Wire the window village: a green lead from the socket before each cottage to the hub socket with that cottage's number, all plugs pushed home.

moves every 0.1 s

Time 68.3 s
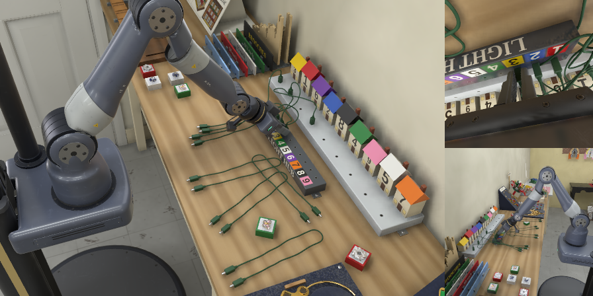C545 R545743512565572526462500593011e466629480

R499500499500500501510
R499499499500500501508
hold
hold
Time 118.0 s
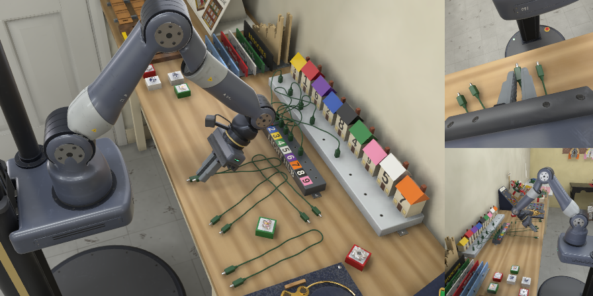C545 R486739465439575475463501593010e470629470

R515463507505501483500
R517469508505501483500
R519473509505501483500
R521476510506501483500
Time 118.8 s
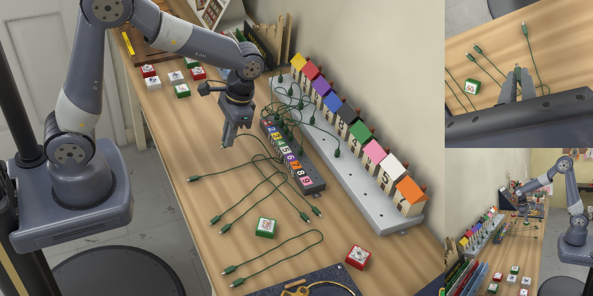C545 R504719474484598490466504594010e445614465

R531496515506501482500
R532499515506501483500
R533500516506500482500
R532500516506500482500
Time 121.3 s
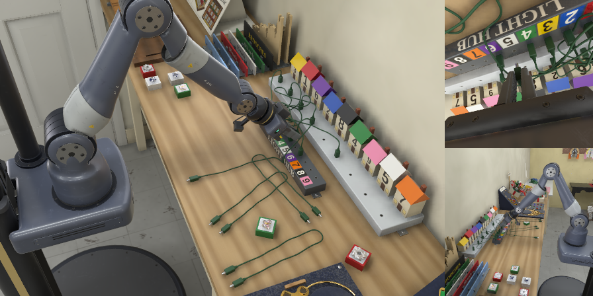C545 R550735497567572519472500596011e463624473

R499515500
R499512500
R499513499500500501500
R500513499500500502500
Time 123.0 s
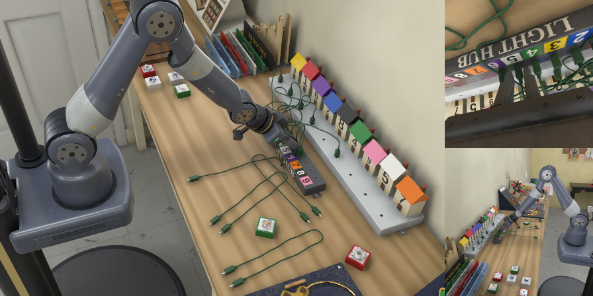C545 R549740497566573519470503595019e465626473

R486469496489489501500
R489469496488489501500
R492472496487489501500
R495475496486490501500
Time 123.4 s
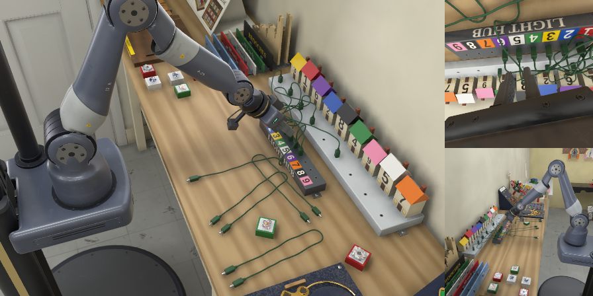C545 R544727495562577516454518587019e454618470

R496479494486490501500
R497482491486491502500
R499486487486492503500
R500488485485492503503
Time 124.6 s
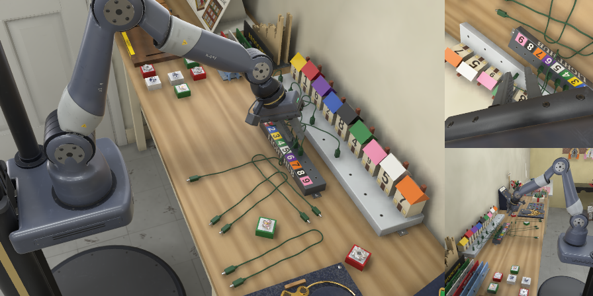C545 R547716474547588492417548530022e451616466

R505500476487487506500
R505502478487487506500
R504505480488487507500
R504506482488487507500
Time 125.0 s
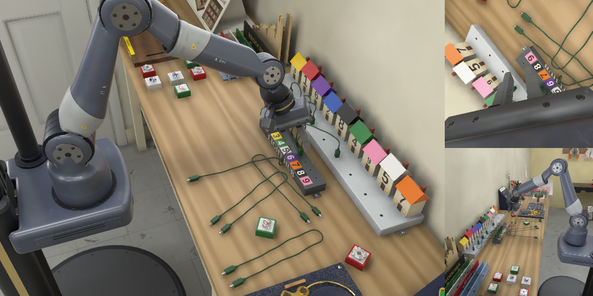C545 R549717465541590484409542503022e455618464

R503508484488487507500
R504510485488487507500
R503513487489487508500
R503514489489487508500
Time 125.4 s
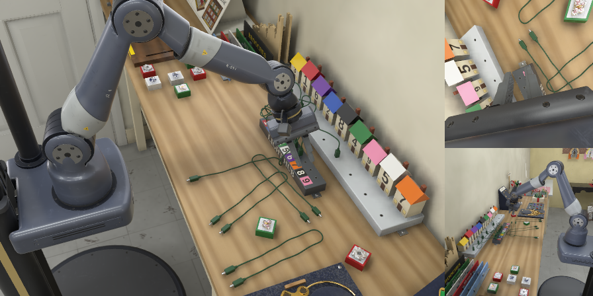C545 R551722458535590476407530478022e460621464

R503517491489487508500
R503519493490487509500
R502521495490487510500
R502521496490487509500
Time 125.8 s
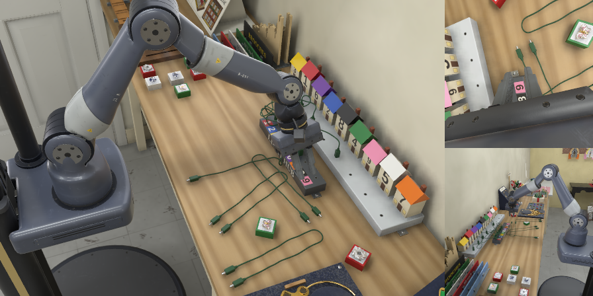C545 R552730455528590468411512456022e468627465

R501518497492489507500
R501513497494492506500
R500507498497496503500
hold
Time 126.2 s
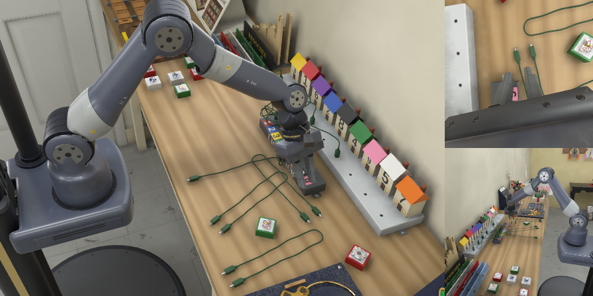C545 R553737454525589463417500445022e473631467

R499499500500500500500
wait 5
R499500500
hold
hold
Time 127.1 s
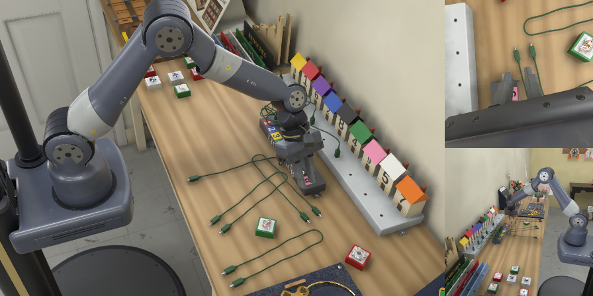C545 R553737454525589463417500445022e473631467

hold
R502504496497500498500
R505509492493501495500
R507514488489501493500
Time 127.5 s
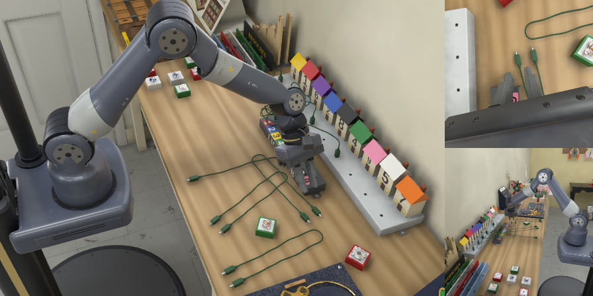C545 R555739452528585456416500445022e474633468

R509515486487501492500
R509516488489501492500
R507515490492501494500
R504513492494501496500
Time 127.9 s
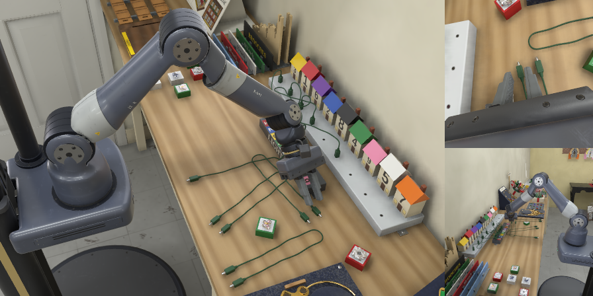C545 R558747447535575444416500447022e480639470

R503512494496500497500
R502512496497500498500
R501511497
R500506498
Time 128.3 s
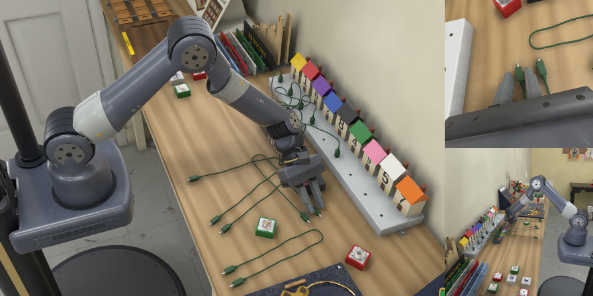C545 R559752446537572441415500447022e484644471

hold
R499500499
hold
hold
R499502499
R499503499
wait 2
R499503499501500500478
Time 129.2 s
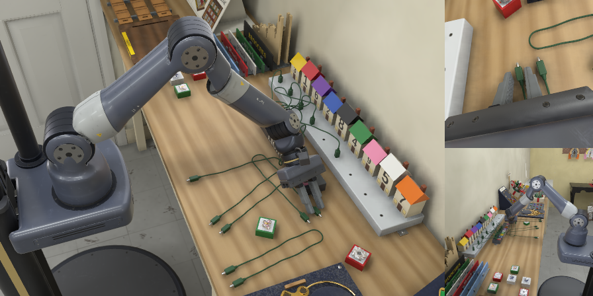C545 R559752446537572441415500447021e484644471

hold
hold
hold
R501495501501500499500
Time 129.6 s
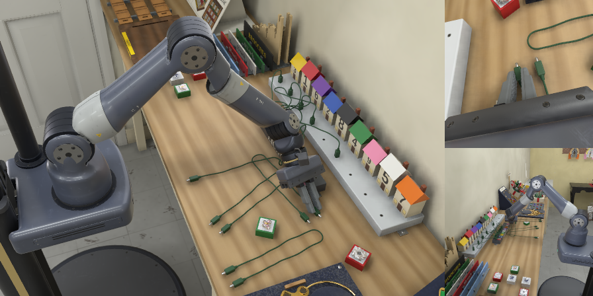C545 R559752445537572441415500447011e484644471

R501481501503501498500
R500470502506503495500
R499468504510506492500
R499475505512508491500
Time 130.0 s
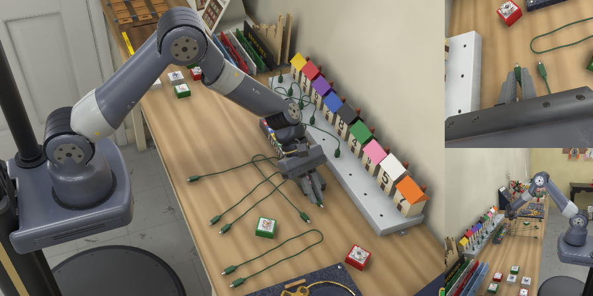C545 R559742447539574445413510452011e478637469

R499479505513509490500
R499483506514509490500
R499485506514509490500
R499486506514509491500
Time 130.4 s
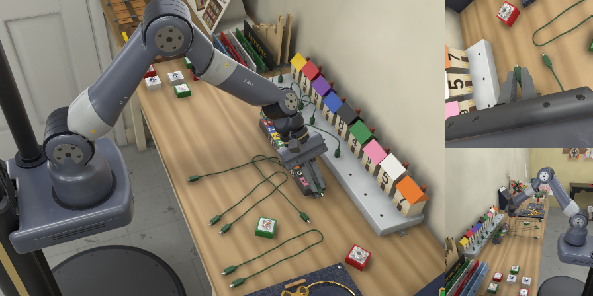C545 R559734449543578455411531468011e472630467

R499486506514509491500
R499486506514509491500
R498487506514509492500
R499487506515509493500
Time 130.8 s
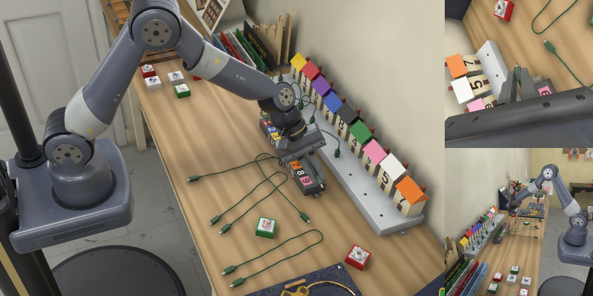C545 R559728452548581466413547489011e467626465

R499487507515509493500
R499488508515509493500
R498489508515509493500
R499489508515510494500
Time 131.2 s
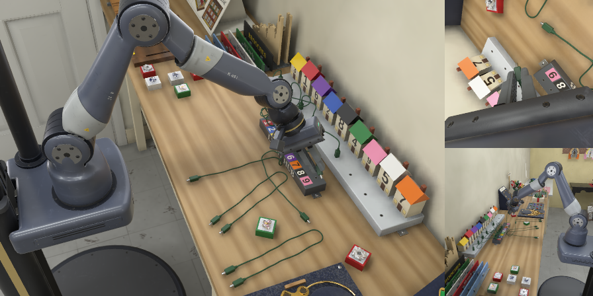C545 R559723456553582477418556513011e462622463

R499491508515510495500
R499492510515509495500
R498492510516509495500
R498493511516509495500
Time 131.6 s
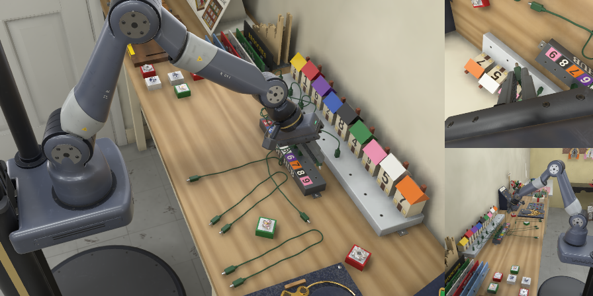C545 R558720460556582488426556538011e458620462

R498494512516509495500
R498497513516509496500
R498498513516509497500
R498499514516509497500
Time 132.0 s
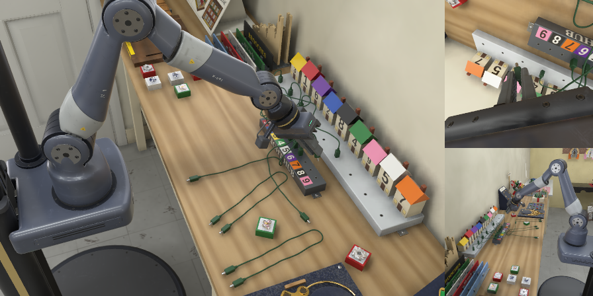C545 R558718465560580499436548560011e456619461

R498500514516509497500
R499502514517509498500
R499503513517509498500
R499504511517508498500
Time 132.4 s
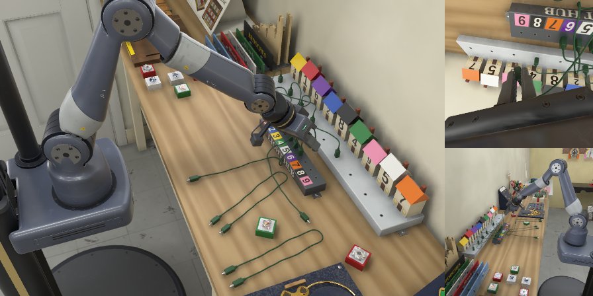C545 R557719471563577510448533579011e456619461

R500505510517508499500
R501507508517508500500
R501509507517508500500
R501509505516507499500
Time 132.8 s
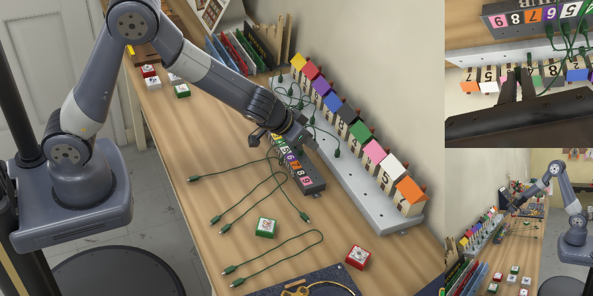C545 R558723475565573520459512590011e459620460

R502507502513506499500
R502504500508504499500
R500502500
R499500500501500500500
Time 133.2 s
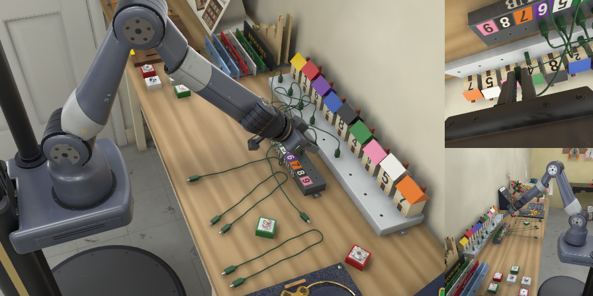C545 R558725475568569525465501594011e462622459

hold
hold
R499511500
R499523500
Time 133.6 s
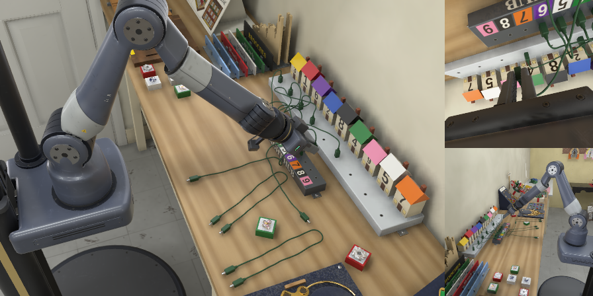C545 R558727475567569525464500593011e463623459

R500527499
R500524499
R499519499
R499514500
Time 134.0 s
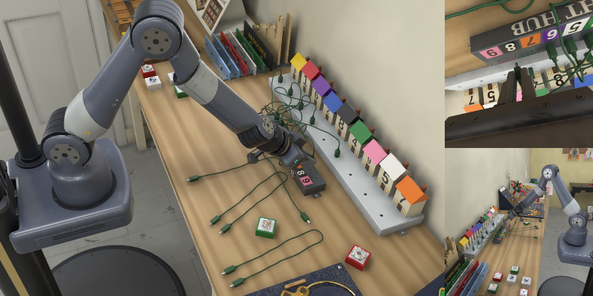C545 R558738475567570525464500593011e470628459

R499512500
R499512500500500501500
R500513500
R500515499499500502500
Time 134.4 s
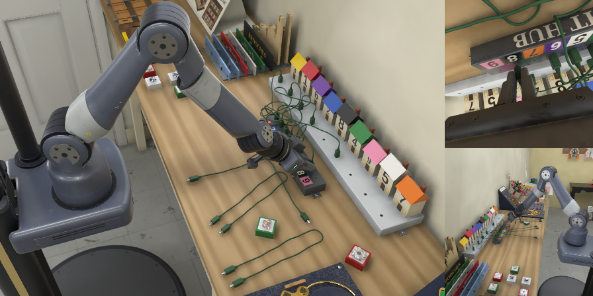C545 R558742475567570526464500593011e473630459

R500512499
hold
hold
R499505500500501501500
